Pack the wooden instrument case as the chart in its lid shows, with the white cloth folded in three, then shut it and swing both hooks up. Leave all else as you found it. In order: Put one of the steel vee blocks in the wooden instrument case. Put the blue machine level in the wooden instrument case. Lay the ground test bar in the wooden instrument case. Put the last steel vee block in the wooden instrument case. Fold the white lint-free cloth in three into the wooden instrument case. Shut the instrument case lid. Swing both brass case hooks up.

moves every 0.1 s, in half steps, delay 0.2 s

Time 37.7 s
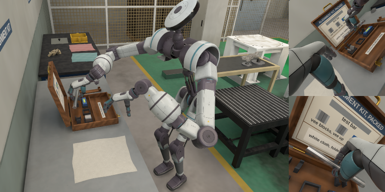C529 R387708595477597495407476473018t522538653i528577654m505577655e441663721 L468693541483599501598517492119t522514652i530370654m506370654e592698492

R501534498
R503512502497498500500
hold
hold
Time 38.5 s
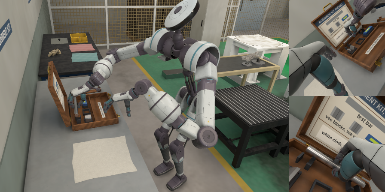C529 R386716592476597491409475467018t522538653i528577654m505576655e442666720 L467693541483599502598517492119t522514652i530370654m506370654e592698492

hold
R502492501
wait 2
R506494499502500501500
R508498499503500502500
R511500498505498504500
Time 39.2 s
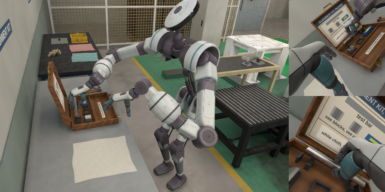C529 R386716592476597491409475467018t521538653i528577654m505577655e442666721 L468693541483599501598517492119t522514652i530370654m506370654e592698492

R510502500505498504500
R507504500503498502500
R506506499
R503504500
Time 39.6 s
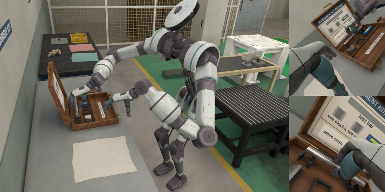C529 R388718592474596494410474466018t521538653i528577654m505577655e442667720 L468693541483599501598517492119t522514652i530370654m506370654e592698492

R503502500
R502500501
R503500500
R502502501t501532487i501478491m501489495
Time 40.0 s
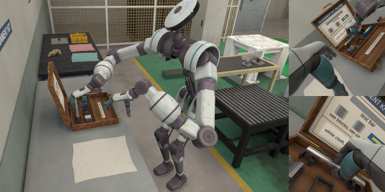C529 R388720592474596494410474465018t521538653i528577654m505577655e443668720 L467693541483599501598517492119t522514652i530370654m506370654e592698492

R503504500
R502506501
R503506500
R503506500
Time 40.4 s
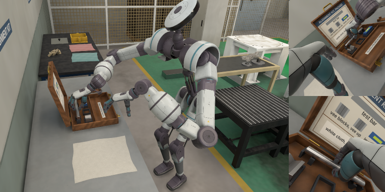C529 R388722592474596494410474465018t521538653i530576654m505577655e443669720 L468693541483599501598517492119t522514652i530370654m506370654e592698492

R503506500
hold
R502494501
R503494500
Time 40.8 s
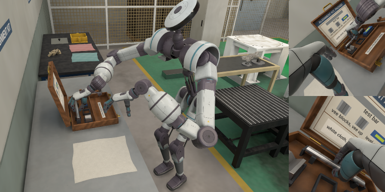C529 R388724592474596494410473466018t521538653i530576654m505577655e443670719 L468693541483599501598517492119t522514652i530370654m506370654e593698492

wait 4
R503492500t500530490i499480493
R502496501t500514496i500491497m500495498
Rt500500499i501500500m500501500
R504490501t500500499i500501500
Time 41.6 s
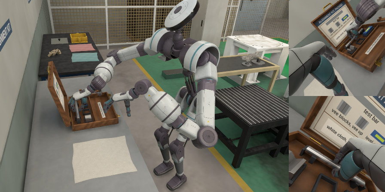C529 R388724592474596494410474466019t521537653i530577654m505577655e443670719 L468693541483599501598517492119t522514652i530370654m506370654e593698492

R510466503t500499500m500501500
R516440509i500501500m500501500
R513418525500508500500t500498501i500502500m500503500
R506410542500516497500t500495500i500506500m500506500e493458522
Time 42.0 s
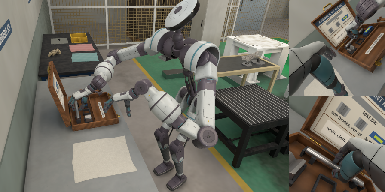C529 R389719592474596494410473465021t522536652i530578655m505578655e443667721 L468693541483599502598517492119t522514652i530370654m506370654e593698492

R489424567501522496500t500492500i500509500m500509500e498452536
R472444589502526494500t500490500i500511500m500510500e506450548
R461466604502530494500t500489500i500511500m500511500e514456551
R451472606502534494500t500489500i500511500m501511500e515458549
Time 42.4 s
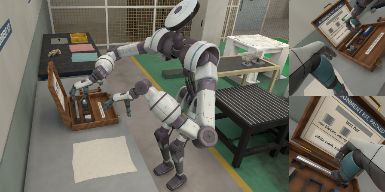C529 R389702605475597497406475478038t521528653i530587655m505587655e443659728 L468693541483599502598517492119t522514652i530370654m506370654e593698492

R450484605502536494500t500489500i500511500m501511500e514464544
R447486603500536493500t500491500i500509500m500509500
R442490602500538493500
R440490602499540494500
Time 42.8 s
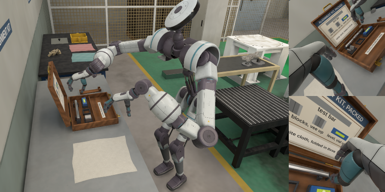C529 R379698627480598502402480502065t521515653i530601655m506601655e447651738 L468693541483599502598517492119t522514652i530370654m506370654e593698492

R438492598499540494500
R433492597499542494500e505482514
R428494594499542494500e499486504
R425496591499542494500e495492496
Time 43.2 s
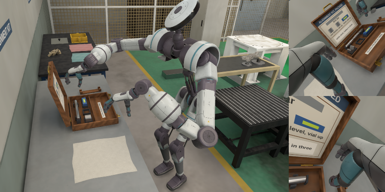C529 R368696646485599506405484526069t521513653i530603655m505603655e449646742 L468693541483598502598517492119t522514652i530370654m506370654e593698492

R424498590498542496500
R422498589497542498500
R420500588495540496500
R420500585496540495500
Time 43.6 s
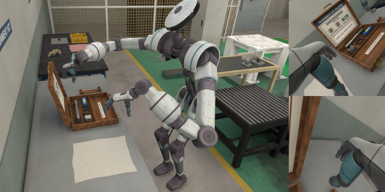C529 R354696665491599507416489554069t521513653i530603655m505603655e448645741 L468693541483598501598517492119t522514652i530370654m506370654e593698492

R419500587497540498500e480506470
R420502585498538499500
R419504587498536499500
R418508584496536499500
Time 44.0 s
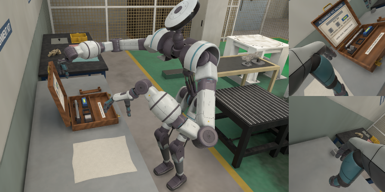C529 R336696685497600505437495578069t521513653i530603655m505603655e444647735 L468693541483599501598517492119t522514652i530370654m506370654e592698492

R418514584497534500500
R417520582499530502500
R422536576499528502500e464502425
R431552568498526503500e463500419
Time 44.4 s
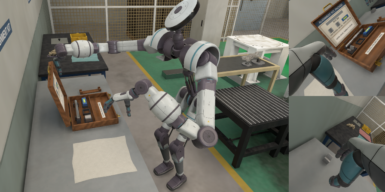C529 R319699703500600501458499591069t521513653i530603655m505603655e437649723 L468693541483599501598517492119t522514652i530370654m506370654e592698492

R456562544500518503500
R479562521502510504500
R494542505
hold
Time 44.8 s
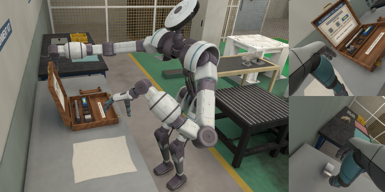C529 R310710713501600499471501596069t521513653i530603655m505603655e432650709 L468693541483599501598517492119t522514652i530370654m506370654e592698492

hold
hold
hold
hold
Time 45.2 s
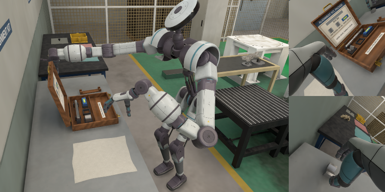C529 R310712713499600500471500596069t521513653i530603655m505603655e432652709 L468693541483598501598517492119t522514652i530370654m506370654e592698492

R498502499
R497502498
hold
hold
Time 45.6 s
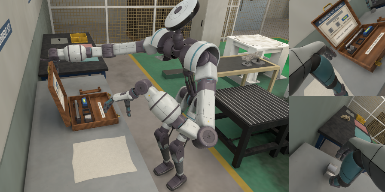C529 R309713713499600500471500596069t521513653i530603655m505603655e432652709 L468693541483599501598517492119t522514652i530370654m506370654e592698492

R500500500
hold
R499516504
R496542509500502497500
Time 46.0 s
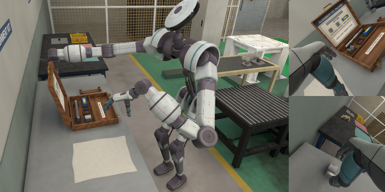C529 R309713713499600500471500596069t521513653i530603655m505603655e432652708 L468693541483599501598517492119t522514652i530370654m506370654e592698492

R494560511
R495562504
R498544503
R500522500
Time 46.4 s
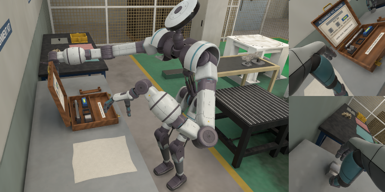C529 R308724714501600499472501596069t521513653i530603655m505603655e430654702 L468693541483599501598517492119t522514652i530370654m506370654e592698492

hold
hold
hold
Rt500506500i500496500m500496500
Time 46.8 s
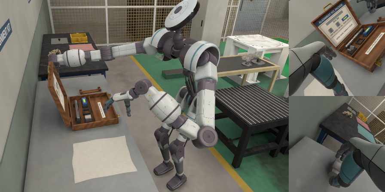C529 R308726715500600500472500596069t521513653i530603655m505603655e430655701 L468693541483599501598517492119t522514652i530370654m506370654e592698492

Rt500509500i500493500m500493500
Rt500512500i500490500m500490500
Rt500511500i500489500m500489500
Rt500510500i500489500m500489500
Rt500499500i500499500m500500499
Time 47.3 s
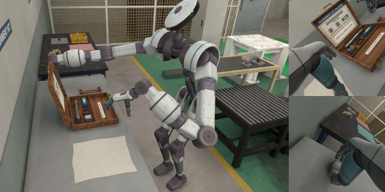C529 R308726715500600500472500596051t521523653i530595655m506595655e430655701 L468693541483599501598517492119t522514652i530370654m506370654e592698492

Rt501513497i499492498m500498498
Rt502527493i499484496m501493497
Rt503534491i499480495m501490497
Rt503531491
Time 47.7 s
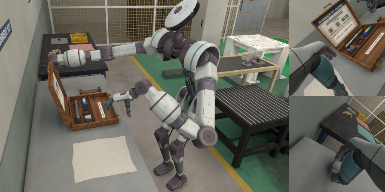C529 R308726715501600500472500596045t521526653i530591654m506591654e430655701 L468693541483599501598517492119t522514652i530370654m506370654e592698492

R500480500t503535490i500476494m500486497
R501448498500498500500
R510426487500488500500t503534490
R530426467500476500500e529486590
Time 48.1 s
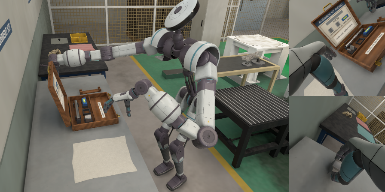C529 R308720714500600500471500596043t521526653i530590654m506591655e431654704 L467693541483599502598517492119t522514652i530370654m506370654e592698492

R548438451501466498500e538488602
R561448436501456498500e541484604
R569462422500448497500t503533490i500478494m500488496
R576470414501440496500
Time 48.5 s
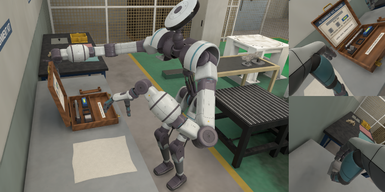C529 R318708703500600502447498585043t521526653i530590654m506590655e438652723 L468693541483599502598517492119t522514652i530370654m506370654e593698492

R578472414501436496500
R580476415500434497500
R577478415500434497500
R575482419500432497500t503532491e532458554
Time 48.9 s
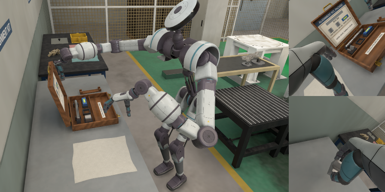C529 R332704688499600505418497558043t522526653i530590654m505590655e447647740 L468693541483599502598517492119t522514652i530370654m506370654e593698492

R571482421500432497500e528458546
R569484422498432499500e527462541
R569488422498432499500e525464537
R570486425500432500500t502532491i499479495m501489497
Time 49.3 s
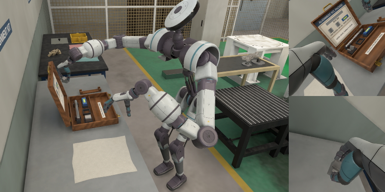C529 R348701669497600506400497507043t522526653i530590654m505590655e454640750 L468693541483599502598517492119t522514652i530370654m506370654e593698492

R569486427500432500500
R567484425499432502500
R566486427497432500500
R565490424497432500500
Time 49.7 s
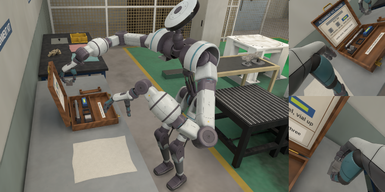C529 R360700656494600506406496466043t522526653i530590655m506590655e457634755 L468693541483599501598517492119t522514652i530370654m506370654e592698492

R562490422499432502500
R560494418499432502500
R560496415497432500500t502531492i500479495
R560496412496432502500
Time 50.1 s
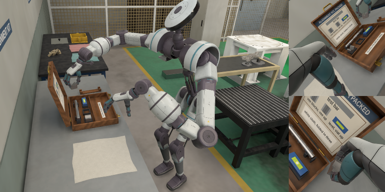C529 R375699638490599502437495422043t522526653i530590655m506590655e457635755 L468693541483599501598517492119t522514652i530370654m506370654e592698492

R562498409496432502500
R563500407496432502500e468540453
R566502404497434500500e466546446
R567506403497436500500e463552436
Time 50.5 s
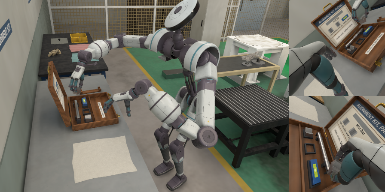C529 R388700620489599495481493402044t522526653i530590655m506590655e452642748 L468693541483599501598517492119t522514652i530370654m506370654e592698492

R567516403497440500500e463558429
R561530411497444500500e467558425
R555546418497450500500e473558427
R538558446497466500500
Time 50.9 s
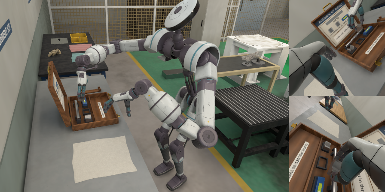C529 R399704603491599491517492402044t522526653i530590655m506590655e445653734 L468693541483599501598517492119t522514652i530370654m506370654e592698492

R519560475497480500500
R504536495
R503514500500498500500
Rt502530492i499481495
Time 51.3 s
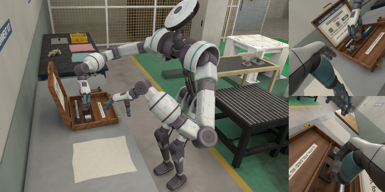C529 R405716595492599488535491407044t522526653i530590655m506590655e443661726 L467693541483599501598517492119t522514652i530370654m506370654e592698492

R500496500
hold
hold
hold
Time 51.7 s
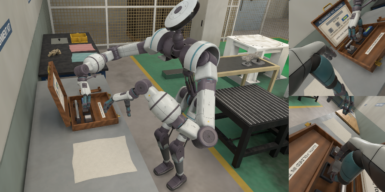C529 R404716595492599488534492406044t522526653i530590655m506590655e443661726 L468693541483599502598517492119t522514652i530370654m506370654e593698492

Rt502531492i500480495
R502494501
hold
R502494501
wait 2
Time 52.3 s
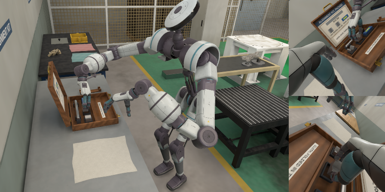C529 R405716595492599488534491406044t522526653i531590655m506590655e443661726 L468693541483599501598517492119t522514652i530370654m506370654e593698492

hold
R502498501499500502500
R505502504498502503500
R508504506498502503500
R508504506498502503500
R508506503498502503500
R504508501
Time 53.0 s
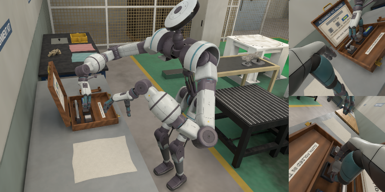C529 R405717596491599487533491406044t522526653i531590655m506590655e444661729 L468693541483599502598517492119t522514652i530370654m506370654e593698492

R502506501
R500502500
R502500504
R505498506
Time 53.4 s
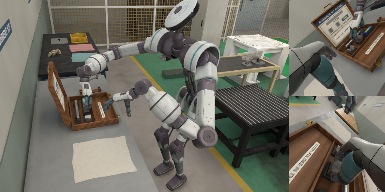C529 R406719596489599486533491406044t522526653i531590655m506590655e445661729 L468693541483599502598517492119t522514652i530370654m506370654e593698492

R504498508
R502500504
R500502500503500500500
R500506497507500498500
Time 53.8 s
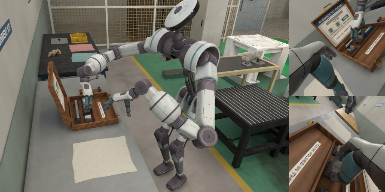C529 R406719597489598486533490406044t521526653i531590655m506590655e446661730 L468693541483599501598517492119t522514652i530370654m506370654e593698492

R498506496509500494500
R496508495510498493500
R498506493513498493500
R498506493513500493500
